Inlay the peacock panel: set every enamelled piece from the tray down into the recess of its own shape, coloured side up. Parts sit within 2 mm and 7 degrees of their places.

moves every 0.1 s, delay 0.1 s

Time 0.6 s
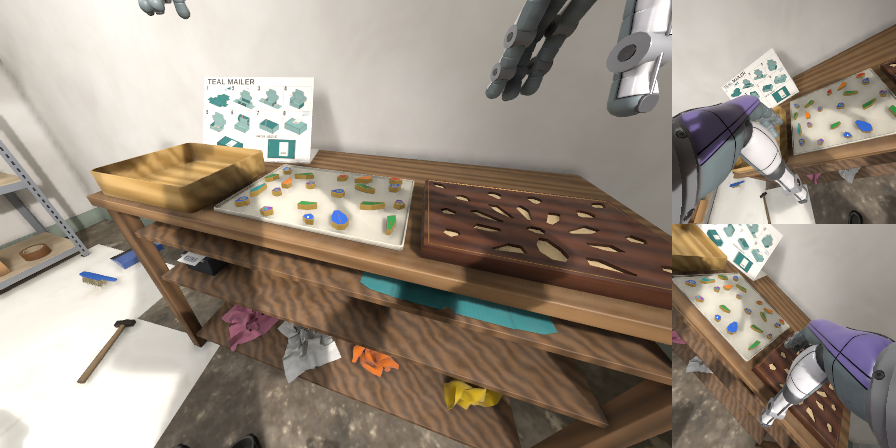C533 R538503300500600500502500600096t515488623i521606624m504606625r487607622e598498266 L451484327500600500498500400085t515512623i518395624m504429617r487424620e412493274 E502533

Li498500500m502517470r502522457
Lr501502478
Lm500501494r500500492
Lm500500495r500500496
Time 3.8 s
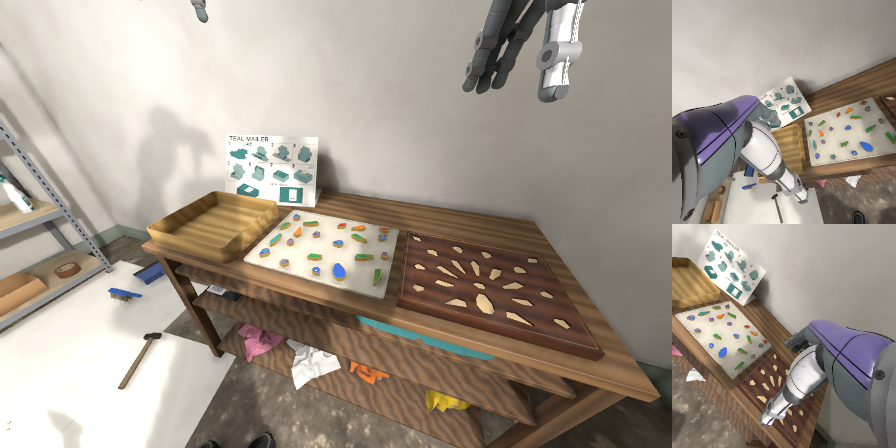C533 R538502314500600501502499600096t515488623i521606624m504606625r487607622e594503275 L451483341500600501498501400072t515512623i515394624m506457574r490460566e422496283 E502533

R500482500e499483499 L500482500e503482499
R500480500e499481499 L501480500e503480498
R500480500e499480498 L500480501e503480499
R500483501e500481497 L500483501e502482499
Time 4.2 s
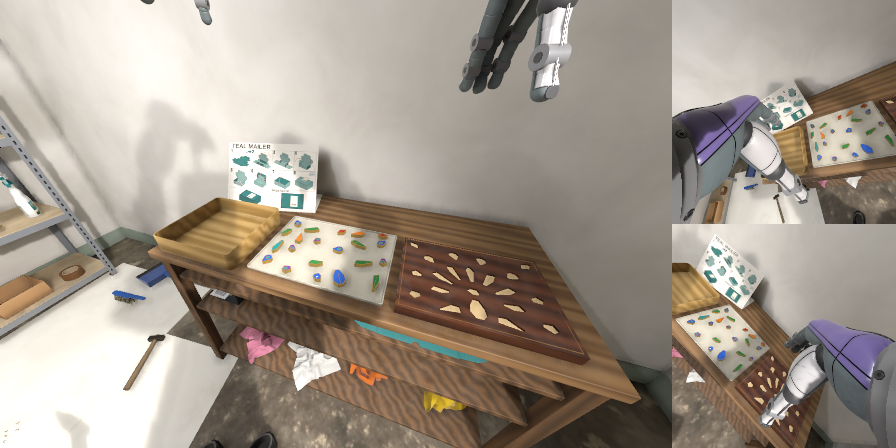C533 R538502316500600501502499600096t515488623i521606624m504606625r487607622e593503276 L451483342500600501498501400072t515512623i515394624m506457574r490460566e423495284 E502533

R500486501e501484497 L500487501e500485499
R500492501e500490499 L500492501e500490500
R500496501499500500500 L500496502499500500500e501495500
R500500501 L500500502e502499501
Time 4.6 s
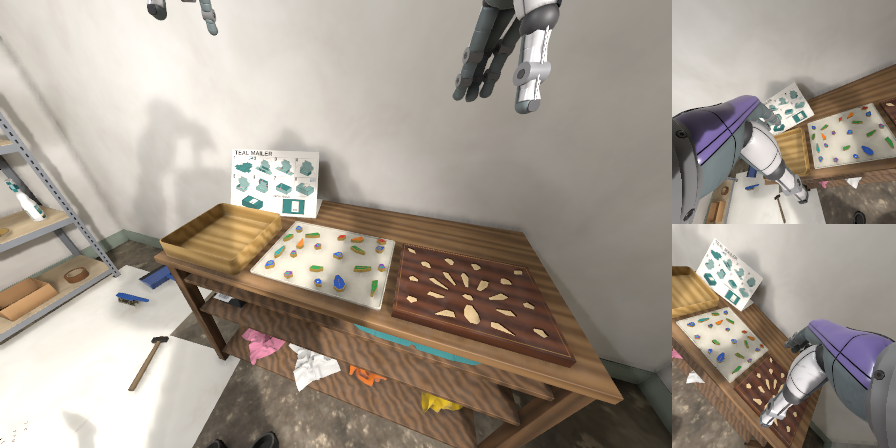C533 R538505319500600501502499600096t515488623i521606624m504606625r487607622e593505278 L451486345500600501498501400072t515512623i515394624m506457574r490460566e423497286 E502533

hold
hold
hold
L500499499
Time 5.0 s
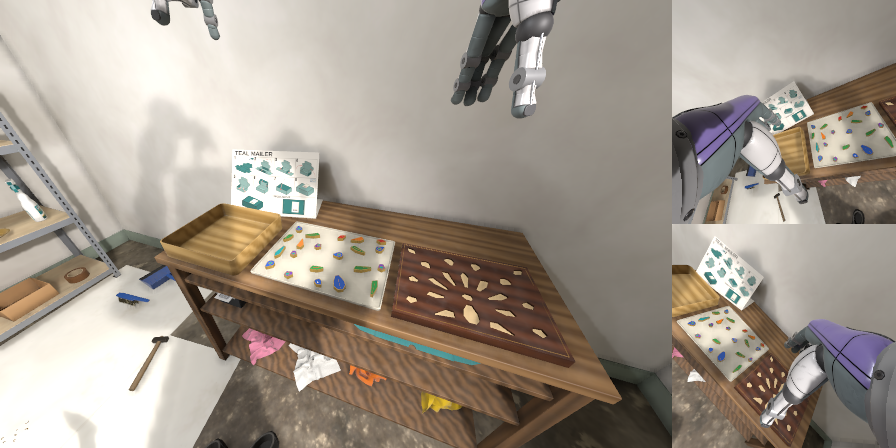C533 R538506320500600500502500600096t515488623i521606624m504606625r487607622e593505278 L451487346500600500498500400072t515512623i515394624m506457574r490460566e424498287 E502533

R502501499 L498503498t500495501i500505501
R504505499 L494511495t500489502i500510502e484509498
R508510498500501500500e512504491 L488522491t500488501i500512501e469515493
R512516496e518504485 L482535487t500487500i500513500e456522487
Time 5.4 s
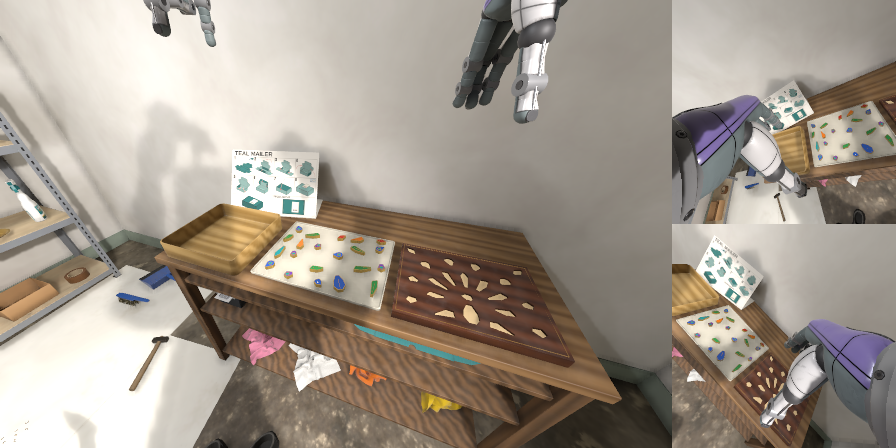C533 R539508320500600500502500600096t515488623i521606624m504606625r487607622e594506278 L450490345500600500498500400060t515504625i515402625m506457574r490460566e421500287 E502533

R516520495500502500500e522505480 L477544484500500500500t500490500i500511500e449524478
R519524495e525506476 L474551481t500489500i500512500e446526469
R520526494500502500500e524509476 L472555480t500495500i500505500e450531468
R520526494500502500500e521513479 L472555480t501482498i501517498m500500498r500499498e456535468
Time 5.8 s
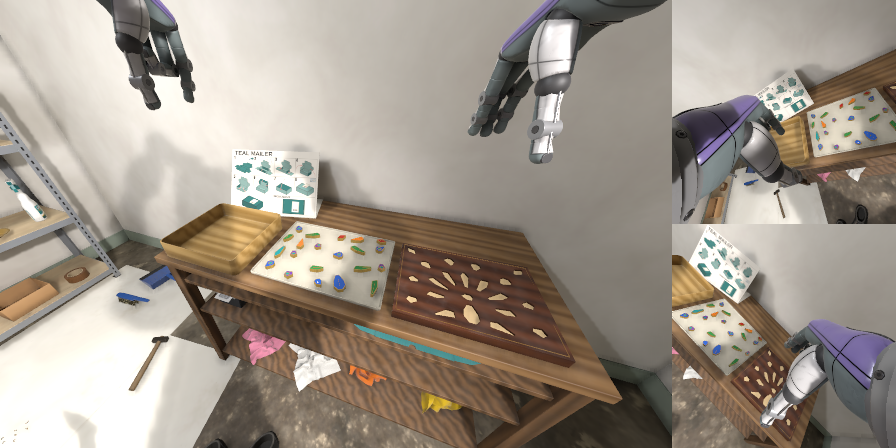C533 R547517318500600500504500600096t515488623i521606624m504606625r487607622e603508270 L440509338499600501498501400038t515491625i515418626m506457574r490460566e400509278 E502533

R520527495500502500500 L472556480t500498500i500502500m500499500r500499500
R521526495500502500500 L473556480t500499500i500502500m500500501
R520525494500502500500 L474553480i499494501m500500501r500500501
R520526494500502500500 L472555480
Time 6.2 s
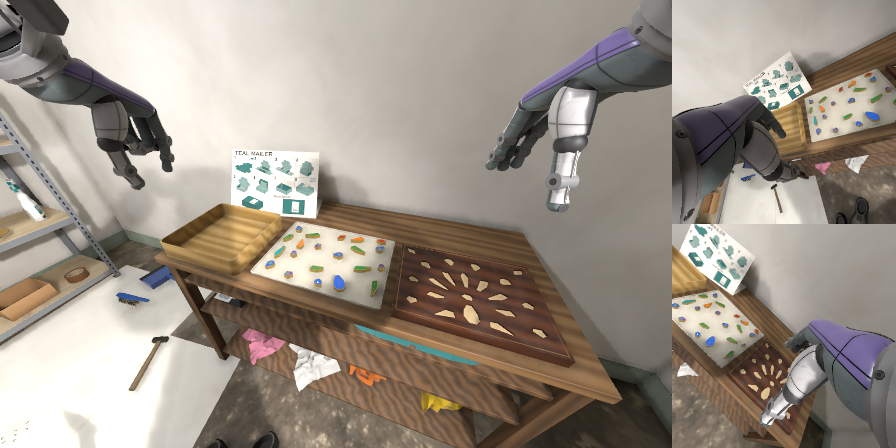C533 R555528315500600500507500600096t515488623i521606624m504606625r487607622e612515262 L428534329500600501498501400030t516485624i516423625m506456574r490459566e384524263 E502533

R519526495500502500500 L472554480
R520527495500502500500 L472556480
R520526495500502500500 L473555480
R520525494500502500500 L473554480
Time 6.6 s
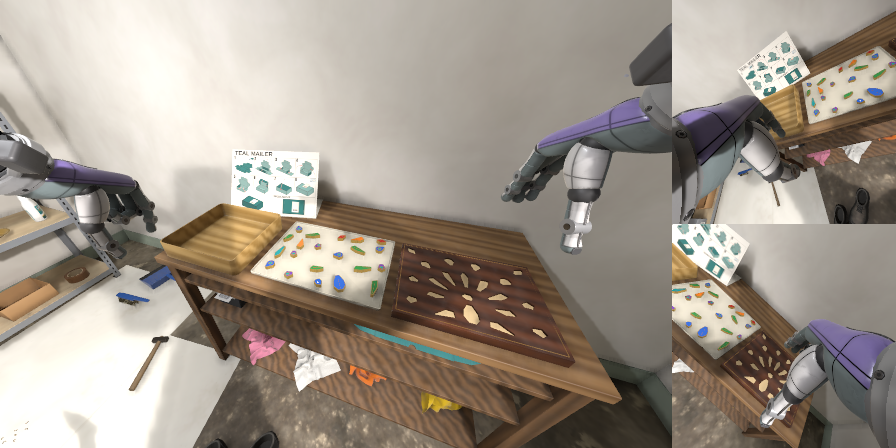C533 R564539313500600500510500599096t515488623i521606624m504606625r487607622e619522253 L417557320500600500498500400032t515485624i515421626m506456574r490459566e375533241 E502533

R520526494500502500500 L473555480
R520526495500502500500 L473554481
R520524495 L472550481
R520519495500502500500 L473540481e502497468
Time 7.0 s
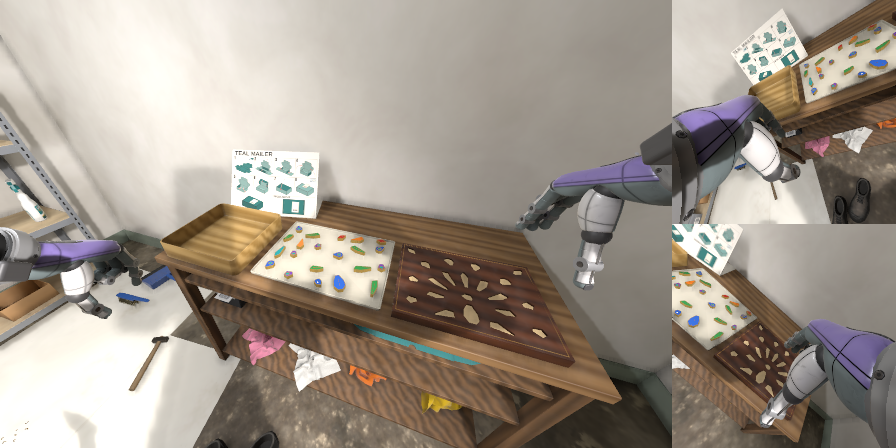C533 R572551311500600500513500599096t515488623i521606624m504606625r487607622e623529242 L405581312500600500498500400032t515485624i515421626m506456574r490459566e373532221 E502533

R520513494500502500500 L473527480
R520505494500502500500 L473511480
R520501495500502500500 L472503480
R520500495500502500500 L472500480
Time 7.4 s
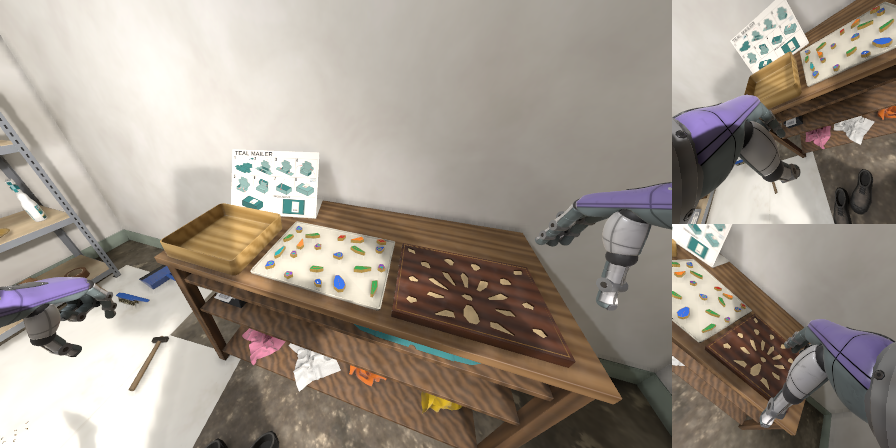C533 R581555309500600500516500599096t515488623i521606624m504606625r487607622e625532232 L394590303500600500498500400032t515485624i515421626m506456574r490459566e375530208 E502533

R518500495500502500500 L475499482
R516499495 L478499484
R513499497500501499500 L482500487500500500500
R510500498 L487500491
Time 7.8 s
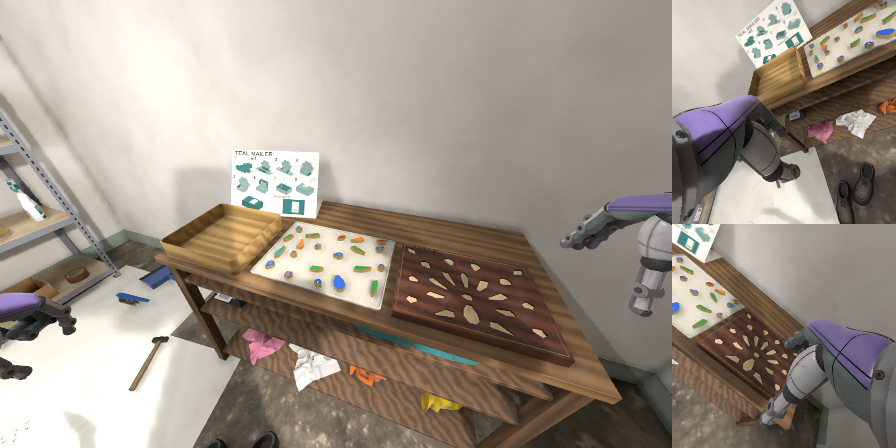C533 R588555307500600501518500598096t515488623i521606624m504606625r487607622e626533225 L383590295500600500498500400032t515485624i515421626m506456574r490459566e378527199 E502533

R506500499500501500500 L492500495
R503500499 L496500497
hold
L500500500
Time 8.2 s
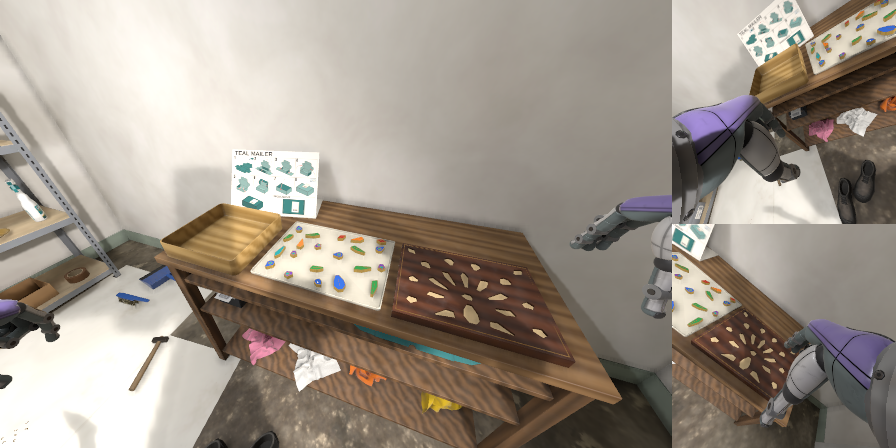C533 R591555306500600501519499598096t515488623i521606624m504606625r487607622e626533223 L380590293500600501498501400032t515485624i515421626m506456574r490459566e379527196 E502533

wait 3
B501500498
B506500490
B512501479
B518501467
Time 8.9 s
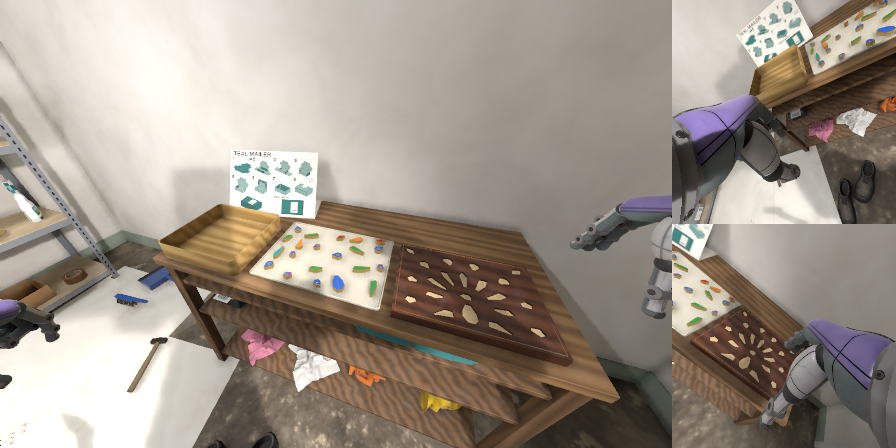C533 R591555306500600501519499598096t515488623i521606624m504606625r487607622e626533224 L380590293500600501498501400032t515485624i515421626m506456574r490459566e379527197 E502533

B524501457
B530500448
B534500440
B538500432
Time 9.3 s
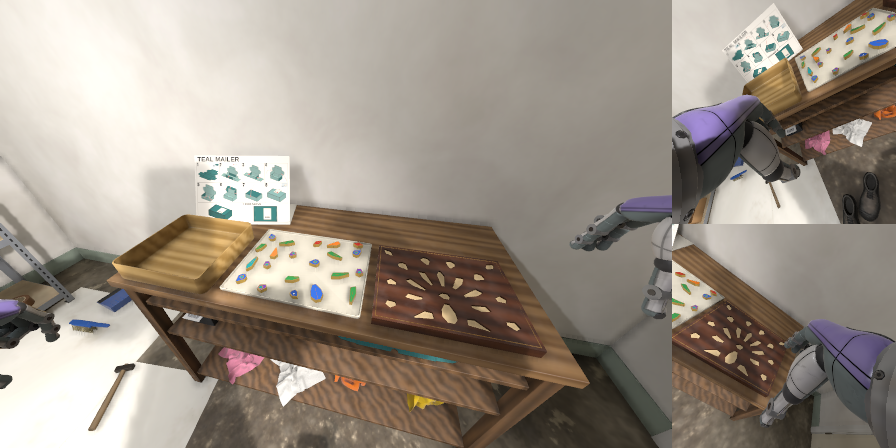C533 R591555306500600501519499598096t515488623i521606624m504606625r487607622e626533223 L380590293500600501498501400032t515485624i515421626m506456574r490459566e379527196 E502533

B541500427
B543500424
B545500419
B545499419
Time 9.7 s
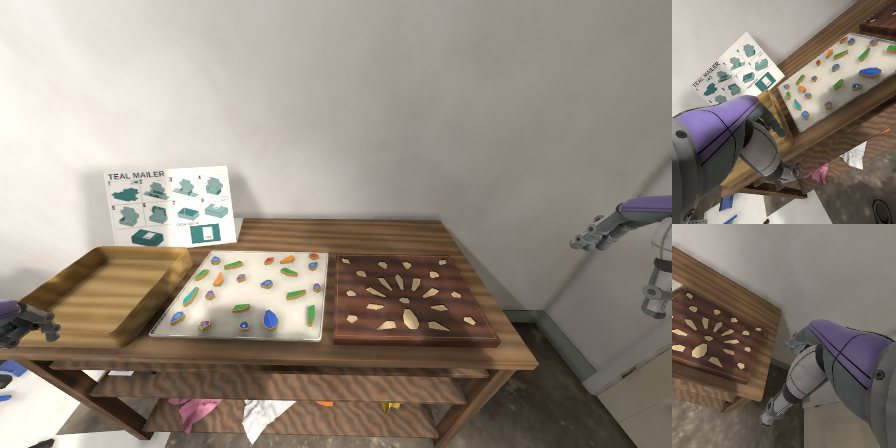C533 R591555306500600501519499598096t515488623i521606624m504606625r487607622e626533223 L381590293500600500498500400032t515485624i515421626m506456574r490459566e379527196 E502533

B544499422
B543500424
B540500428
B538500432
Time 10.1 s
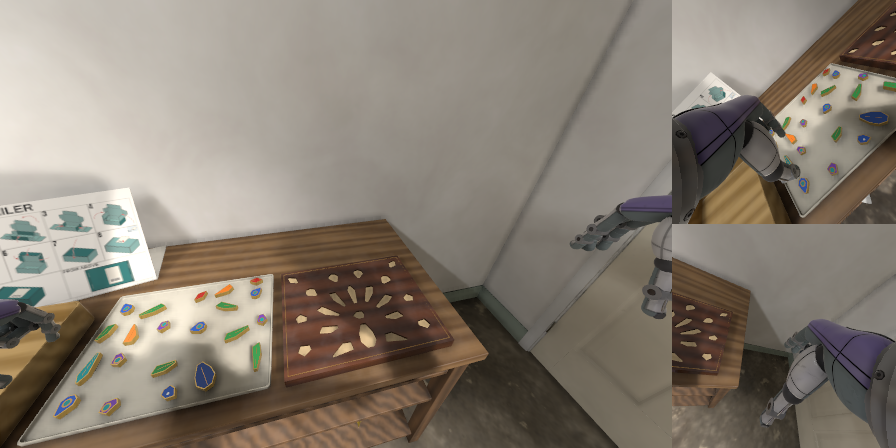C533 R591555306500600501519499598096t515488623i521606624m504606625r487607622e626533223 L380590293500600500498500400032t515485624i515421626m506456574r490459566e379527196 E502533

B533500441
B529500449
B523501458
B518501468
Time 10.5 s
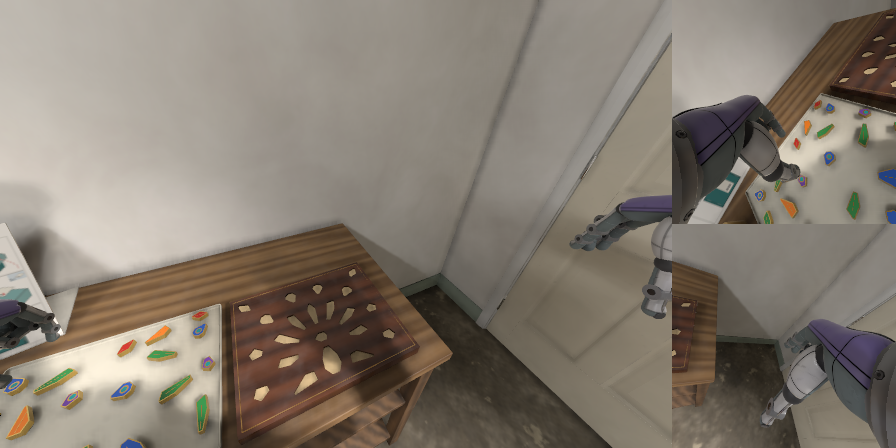C533 R591555306500600501519499598096t515488623i521606624m504606625r487607622e626533223 L380590293500600500498500400032t515485624i515421626m506456574r490459566e379527196 E502533

B511501480
B505500490
hold
hold
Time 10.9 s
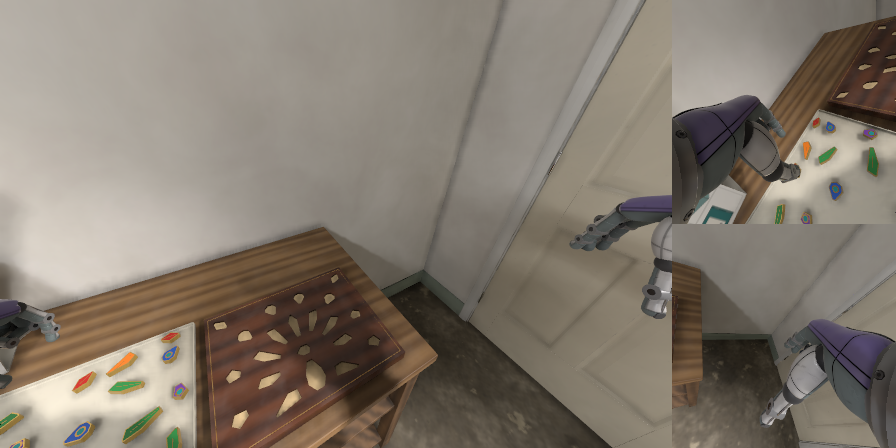C533 R591555306500600500519500598096t515488623i521606624m504606625r487607622e626533223 L380590293500600500498500400032t515485624i515421626m506456574r490459566e379527196 E502533

hold
hold
hold
hold
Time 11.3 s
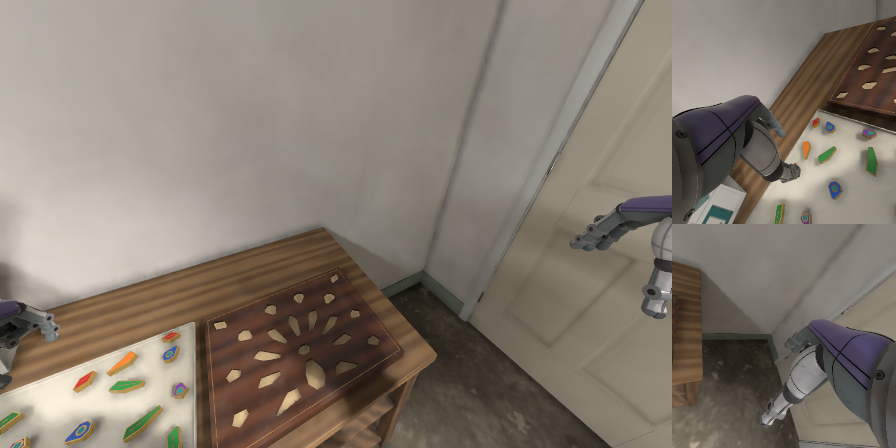C533 R591555306500600501519499598096t515488623i521606624m504606625r487607622e626533223 L380590293500600500498500400032t515485624i515421626m506456574r490459566e379527196 E502533

E501501
E514511
E542533
E576560
E602582
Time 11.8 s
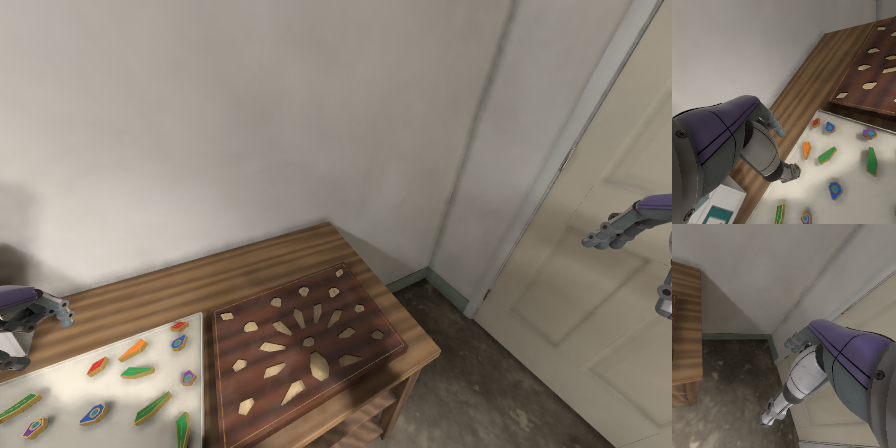C534 R593555304500600501522499598096t515488623i521606624m504606625r487607622e626533220 L382590296500600500495500400032t515485624i515421626m506456574r490459566e378526199 E503535

E611589
E599580
E569555
hold
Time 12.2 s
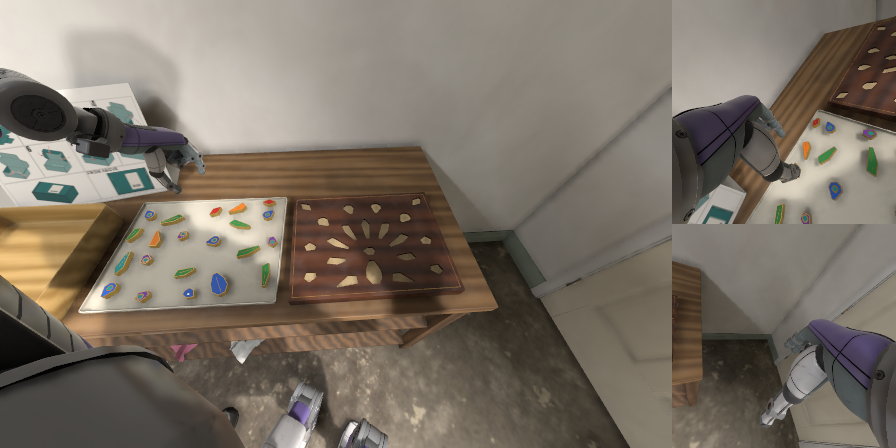C555 R616547258500600501563499578096t515488623i521606624m504606625r487607622e608526168 L424583345500600500451500413032t515485624i515421626m506456574r490459566e377519260 E530556

hold
hold
hold
hold
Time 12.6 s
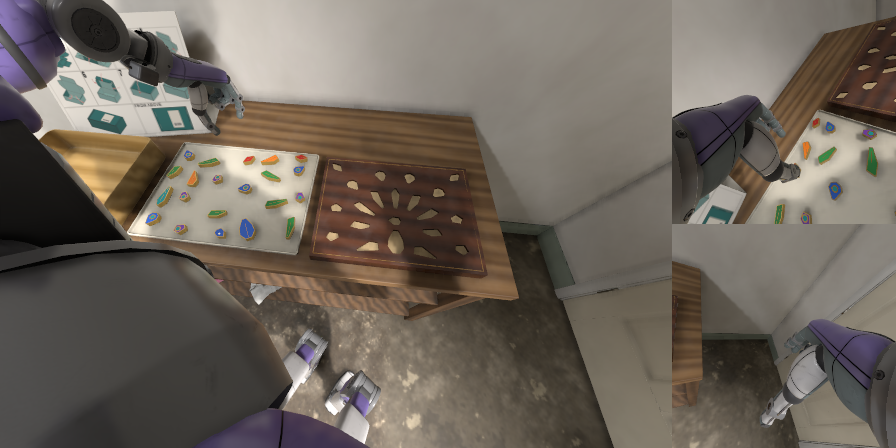C561 R619546244500600501572499569096t515488623i521606624m504606625r487607622e599524156 L440581356500600500441500420032t515485624i515421626m506456574r490459566e382517277 E537562

hold
L494503498500495500500t500498500i500501500
L488507497500488500500t500494500i500505500
L479512494500480500500
L472515492500473500500t500495500i500506500e496499481
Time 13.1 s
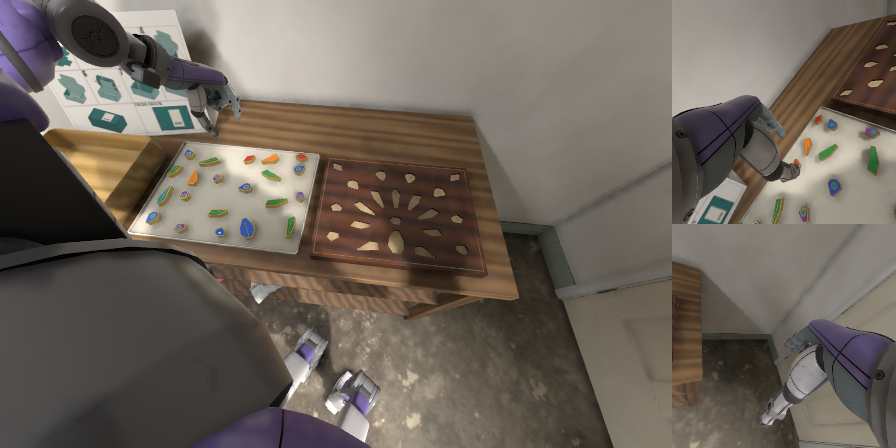C561 R619546244500600500572499569096t515488623i521606624m504606625r487607622e599524156 L437582355500600500447500415029t516483624i515422626m506456574r490459566e382516276 E537562

L467518491500467500500t500496500i500505500e496506481
L463520490500463500500t500492498i501510498m500500499r500500499e496511482
L462521490500462500500t500499500i500502500m500500501r500501500e496514484
L461522490500461500500t500495499i500507499m500500499e497515488
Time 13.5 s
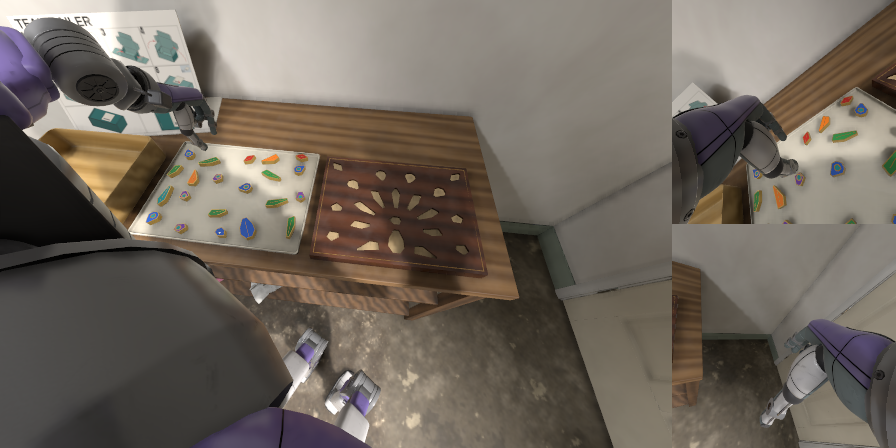C561 R619546244500600501572499569096t515488623i521606624m504606625r487607622e599524156 L424590351500600500490500400018t516476624i516430625m506457574r490459566e380518268 E537562

L461522490500461500500t499502501i499498501m500500501e498515493
L461521490500462500500e499514497
L461521490500462500500e500513502
L461522490500462501500e501513507
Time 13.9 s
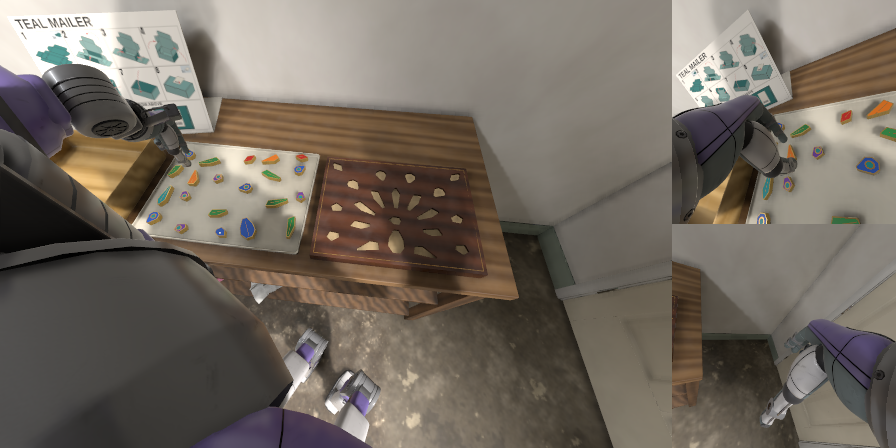C561 R619546244500600501572499569096t515488623i521606624m504606625r487607622e599524156 L407599346501600500545500411017t515476624i515431626m506457574r490460566e379524264 E537562

L461522489499462501500e501512509
L462522489499462500500e502512512
L466522491500466500500e502512512
L471522493500471501500e502511512
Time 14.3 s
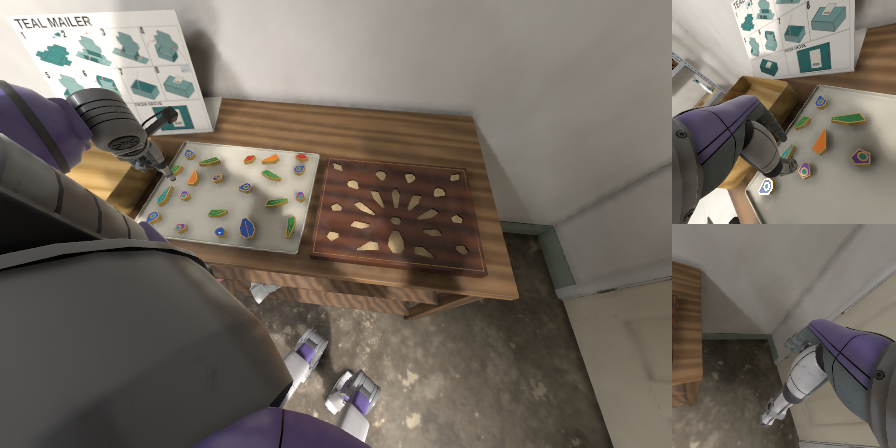C561 R619546244500600501572499569096t515488623i521606624m504606625r487607622e599524156 L391608341501600500585499448018t515476624i515430626m506457575r490460566e380529267 E537562

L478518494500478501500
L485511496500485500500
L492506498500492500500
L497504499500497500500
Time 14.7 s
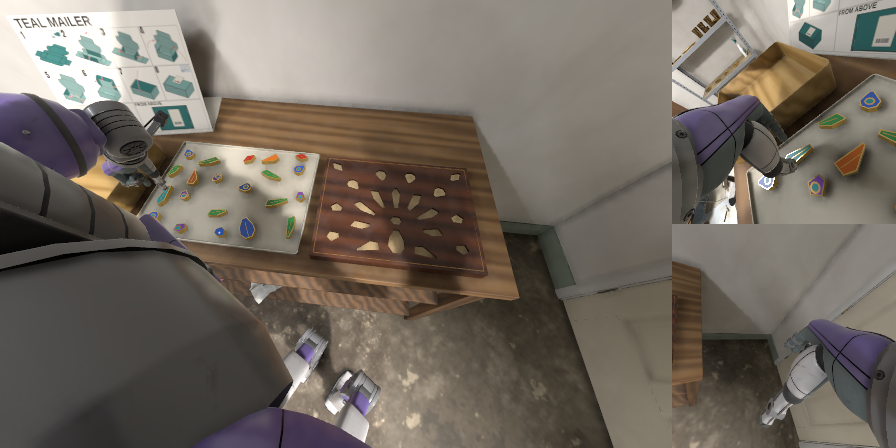C561 R619546244500600500572499569096t515488623i521606624m504606625r487607622e599524156 L382615339500600500597500477018t515476624i515430626m506457575r490460566e380533271 E537562

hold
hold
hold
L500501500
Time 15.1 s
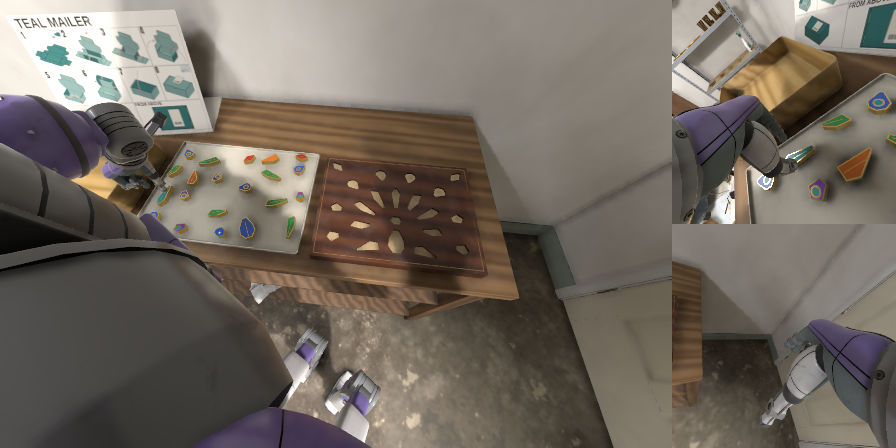C561 R619546244500600501572499569096t515488623i521606624m504606625r487607622e599524156 L380617338500600501598500482018t515476624i515430626m506457575r490460566e381533271 E537562

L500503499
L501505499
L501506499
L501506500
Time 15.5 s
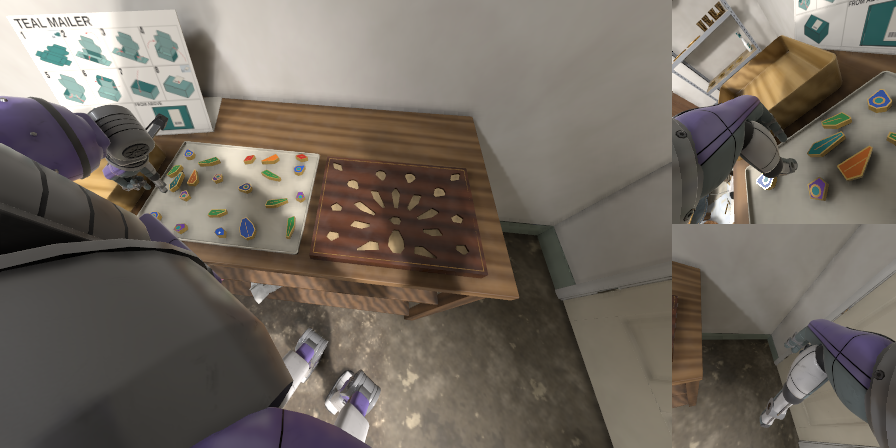C561 R619546244500600501572499569096t515488623i521606624m504606625r487607622e599524156 L380618338500600500598500482018t515476624i515430626m506457575r490460566e381533272 E537562

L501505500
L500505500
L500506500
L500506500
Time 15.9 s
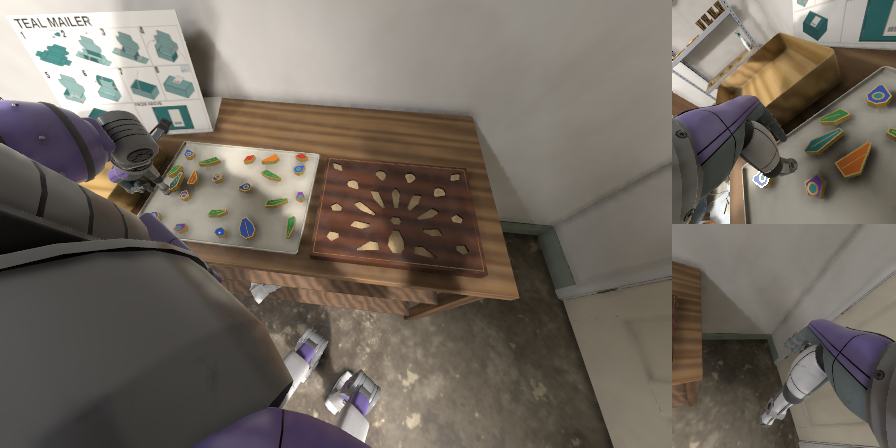C561 R619546244500600501572499569096t515488623i521606624m504606625r487607622e599524156 L381620338500600500598500482018t515476624i515430626m506457575r490460566e381534273 E537562

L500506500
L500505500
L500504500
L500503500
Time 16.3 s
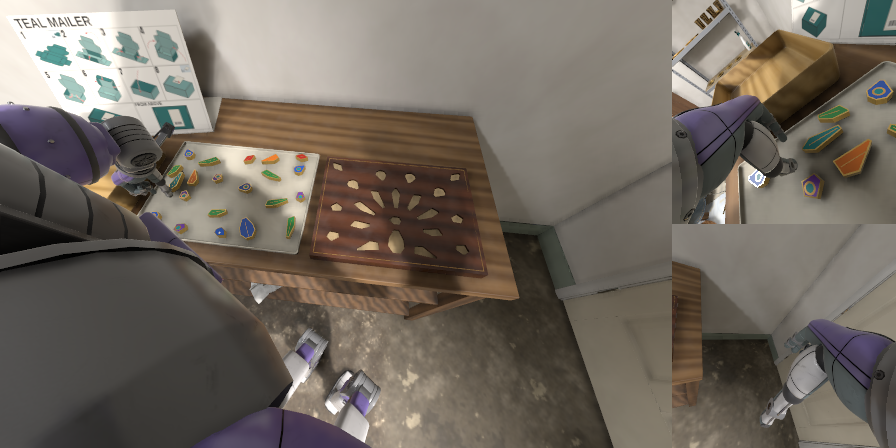C561 R619546244500600501572499569096t515488623i521606624m504606625r487607622e599524156 L381623338500600500598500482018t515476624i515430626m506457575r490460566e381534274 E537562

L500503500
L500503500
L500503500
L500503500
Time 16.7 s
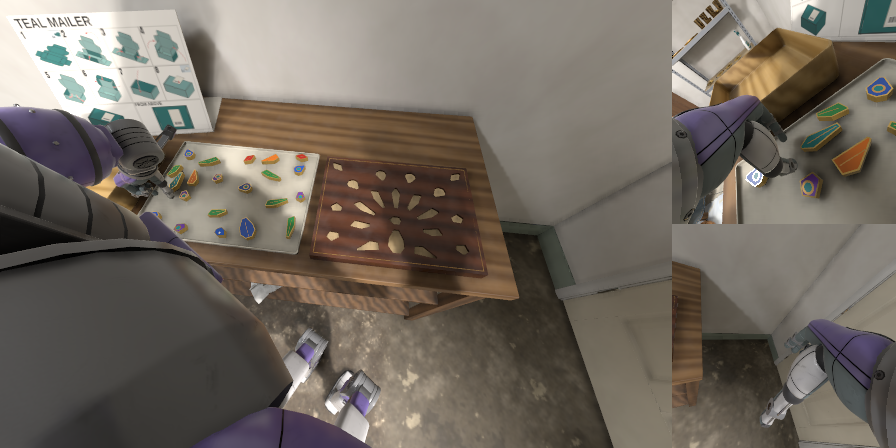C561 R619546244500600501572499569096t515488623i521606624m504606625r487607622e599524156 L381624338500600500598500482018t515476624i515430626m506457575r490460566e381534275 E537562

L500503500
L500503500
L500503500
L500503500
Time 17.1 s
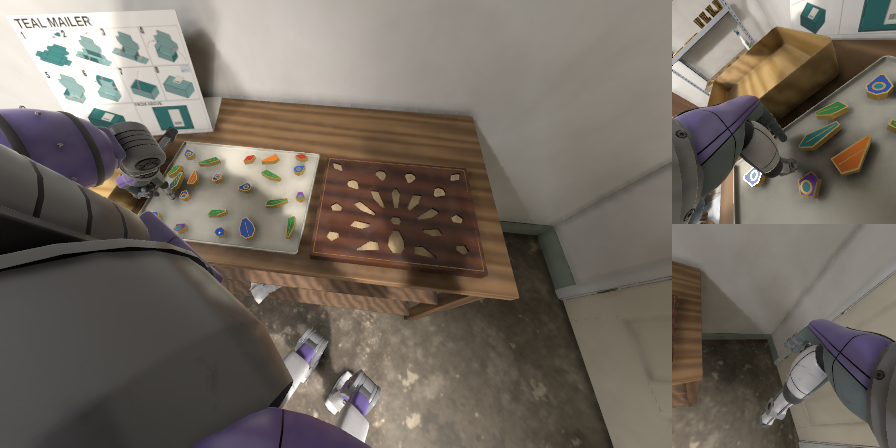C561 R619546244500600501572499569096t515488623i521606624m504606625r487607622e599524156 L381625338500600500598500482018t515476624i515430626m506457575r490460566e382535276 E537562

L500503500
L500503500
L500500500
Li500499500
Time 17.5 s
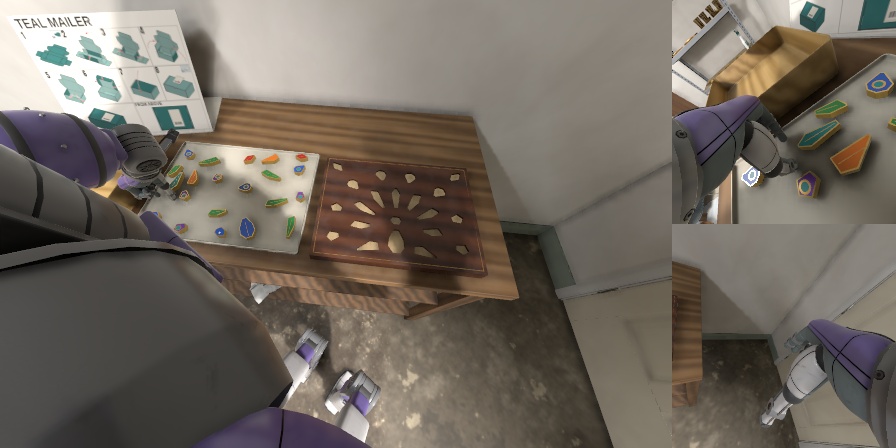C561 R619546244500600501572499569096t515488623i521606624m504606625r487607622e599524156 L380626338500600501598500482018t515476624i515430626m506457575r490460566e382535277 E537562

hold
hold
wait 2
L500487500499500501500
L500477500
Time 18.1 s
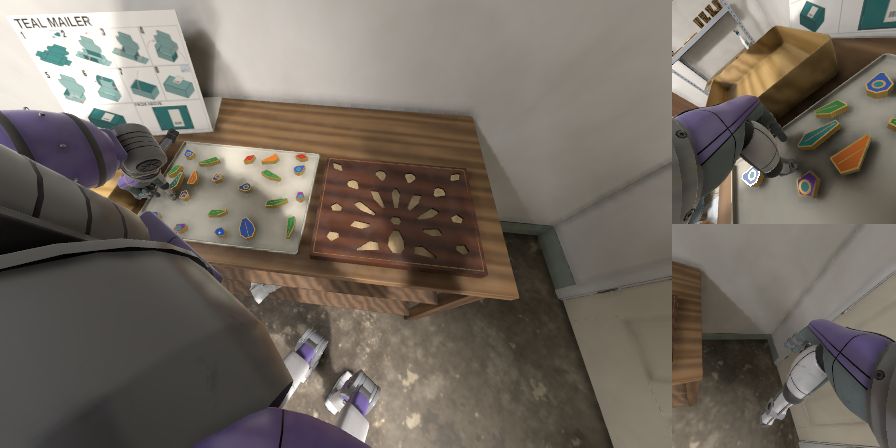C561 R619546244500600500572499569096t515488623i521606624m504606625r487607622e599524156 L381626338500600500598500482018t515477625i515430626m506457575r490460566e382535276 E537562

L500482499
hold
hold
hold
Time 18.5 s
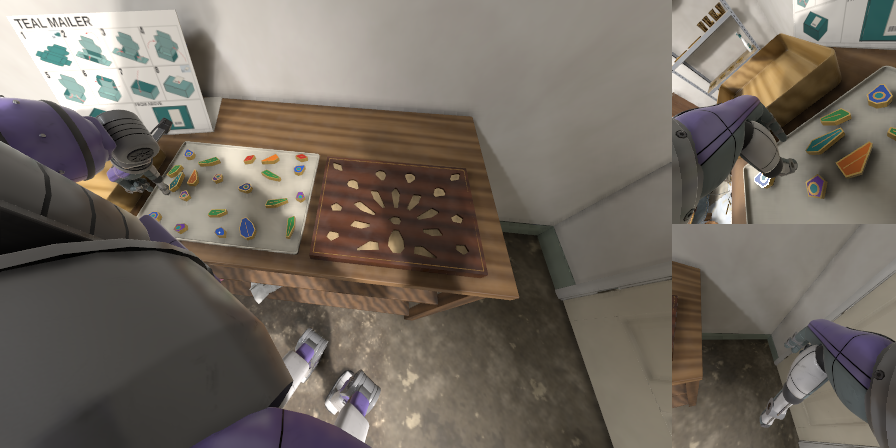C561 R619546244500600501572499569096t515488623i521606624m504606625r487607622e599524156 L380620338499600500598500482018t515477625i515430626m506457575r490460566e381533274 E537562

hold
L504493512500499500500t500497500i500503500
L508488524t500494499i500506499m500500499
L510497529t500498500i500502500
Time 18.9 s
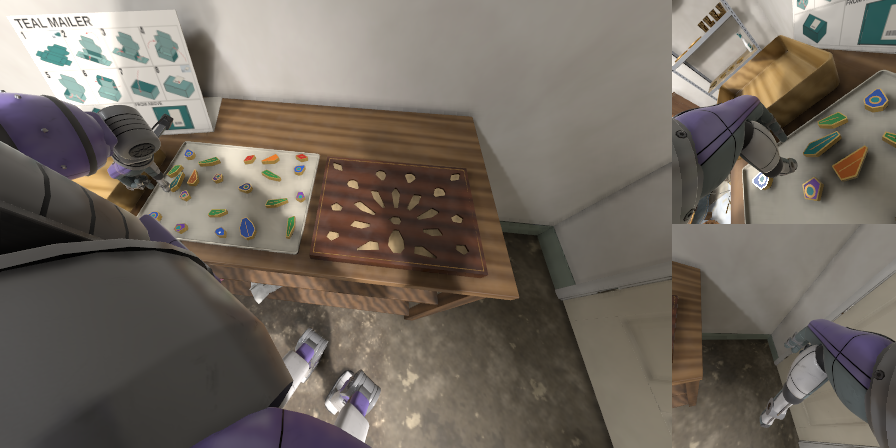C561 R619546244500600501572499569096t515488623i521606624m504606625r487607622e599524157 L382618342500600500599500483016t515475625i515431626m506457575r490460566e381533275 E537562

L508510524
L505512515500499500500i500499500e508505520
L503507507m500500501
L501503502
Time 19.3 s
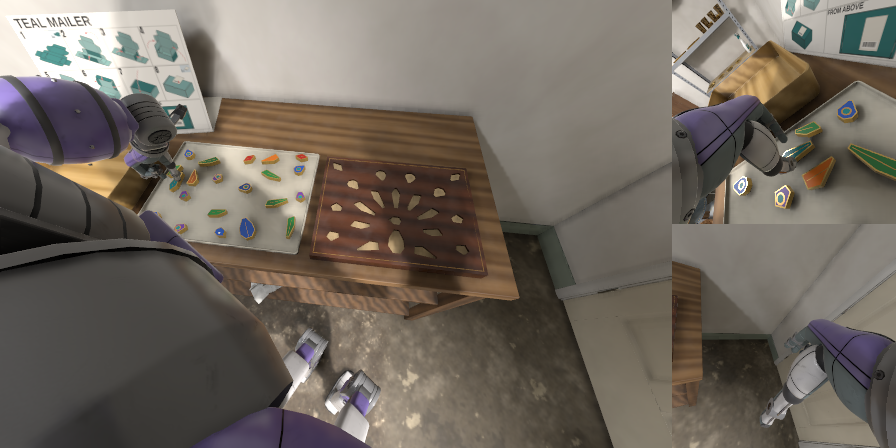C561 R619546244500600500572499569096t515488623i521606624m504606625r487607622e599524156 L384621350499600499599500484014t515474624i515433625m506457574r490460566e384533286 E537562

hold
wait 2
L500503500
L500505500e501496504
L500506500500501500500e502495506
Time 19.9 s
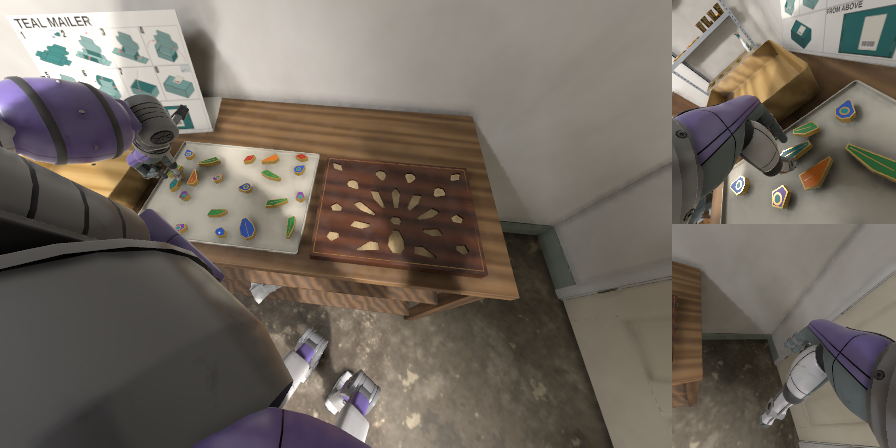C561 R619546244500600501572499569096t515488623i521606624m504606625r487607622e599524156 L384621350500600500599500484014t515474625i515433625m506457575r490460566e385534287 E537562

L500505500e502496506
L500506500e502496506
L500506500e502496506
L500505500e502496506
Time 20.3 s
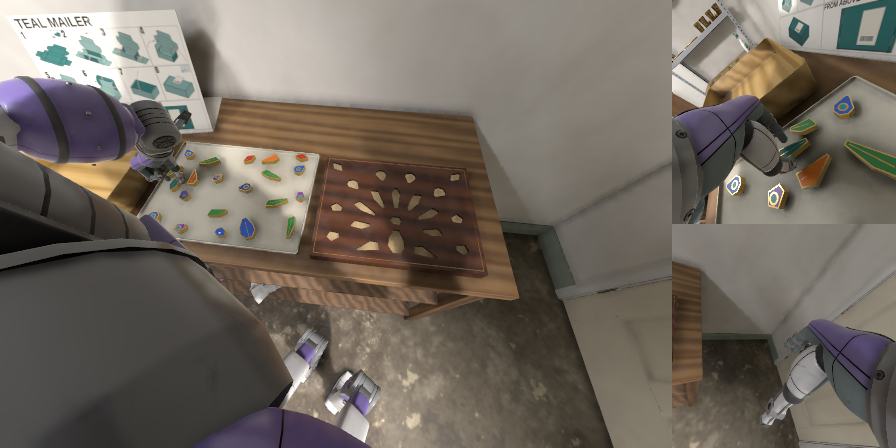C561 R619546244500600500572499569096t515488623i521606624m504606625r487607622e599524156 L384624350500600499599500483014t515474625i515433625m506457575r490460566e386532290 E537562

L500503500e501496505
hold
hold
hold
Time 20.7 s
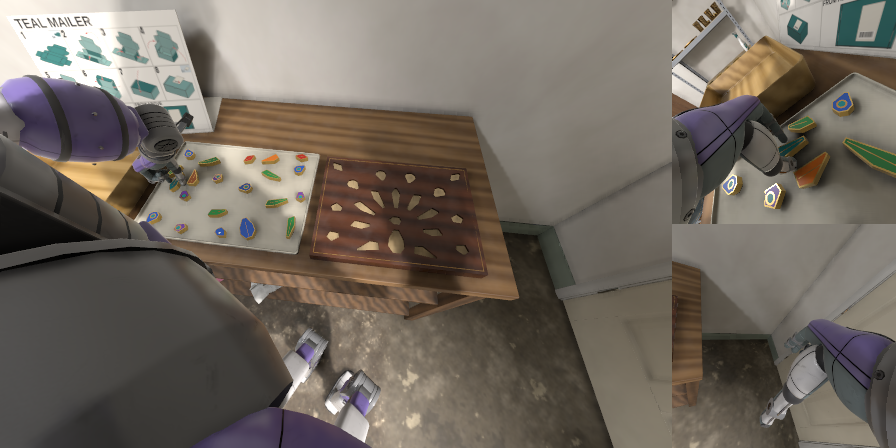C561 R619546244500600501572499569096t515488623i521606624m504606625r487607622e599524156 L385626350500600500599500483014t515474625i515433625m506457575r490460566e387531292 E537562

Lt500495500i500504500
hold
Lt500495500i500505500
Lt500495500i500505500
Lt500495500i500505500
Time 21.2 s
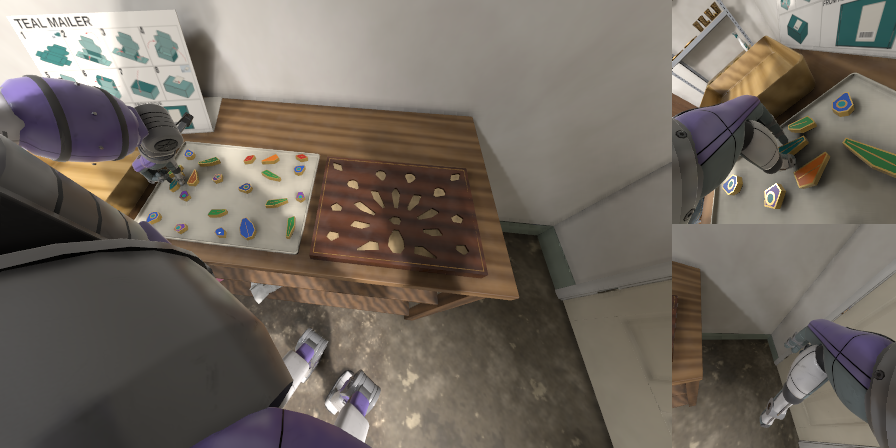C561 R619546244500600501572499569096t515488623i521606624m504606625r487607622e599524156 L385625350500600500599500483008t515469625i515436625m506457575r490460566e387531292 E537562

Lt500498499i500502499
Lt501492497i501508497m500500498r500499499
L500501500t502485495i503515495m500500497r500500497
Lt502482494i503517494m500500497
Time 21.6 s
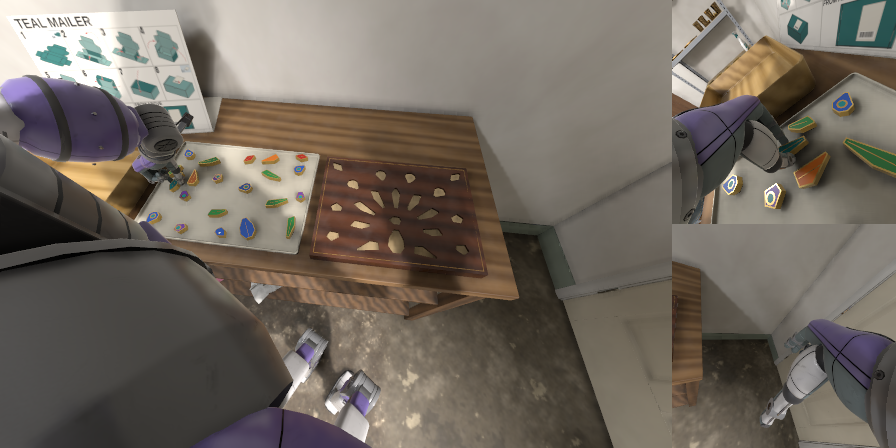C561 R619546244500600501572499569096t515488623i521606624m504606625r487607622e599524156 L384626350500600500599500483005t515468624i515439625m506457574r490460565e387531292 E537562

Lm500500497r500500497
Lt502482494m500500497r500500497
Lm500500497r500500497
Lm500500497r500500497
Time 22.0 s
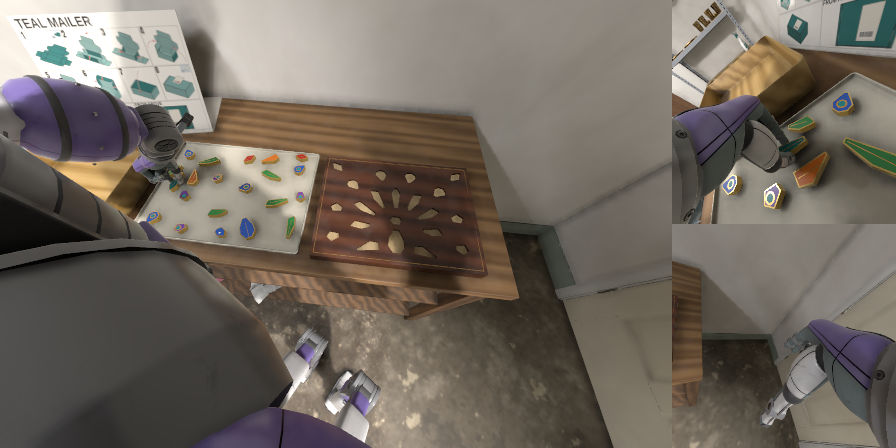C561 R619546244500600501572499569096t515488623i521606624m504606625r487607622e599524156 L385626350500600500599500483004t515467624i516439625m506456570r490460561e387531292 E537562

L500497500
L500489500m500500497r500499497
L503481499500501500500
L511476499500506500500m500500497r500499498
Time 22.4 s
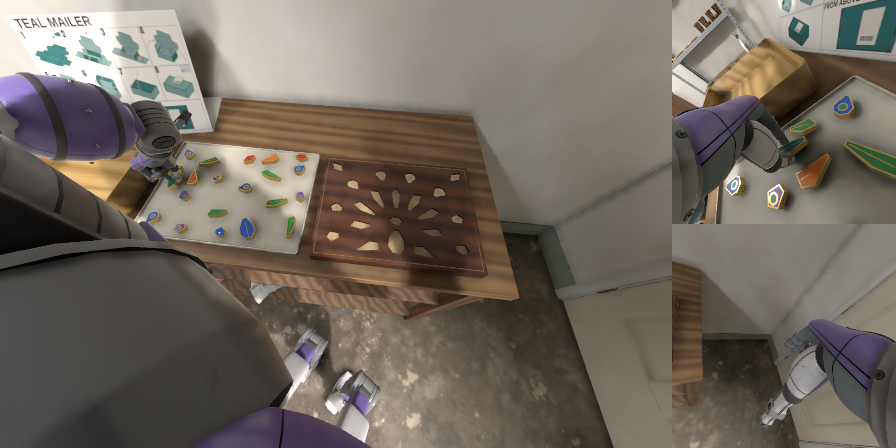C561 R619546244500600500572499569096t515488623i521606624m504606625r487607622e599524156 L385623350500600500599500483004t515467624i516439625m506456566r490459558e386531290 E537562

L522477498500513500500
L534481497500520500500
L545487495500526500500m500499498r500498499
L553493494500530499500e499498497
